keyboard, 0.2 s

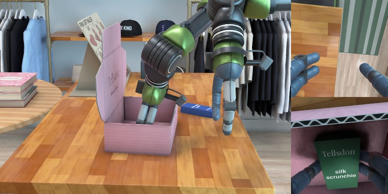R -5 396 1078, -24 97 3, -14 0 -99, 51, tips 0 -33 145, 12 34 147, -12 34 147. L 156 274 822, 0 100 0, -5 0 -100, 64, tips 0 41 145, 12 -40 147, -12 -40 146. Base. Camera 422, 0 27 96, 100 0 0

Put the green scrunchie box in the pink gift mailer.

R> a1 r1 x15 thumb 0 -7 2 index 0 7 1 middle 0 7 1
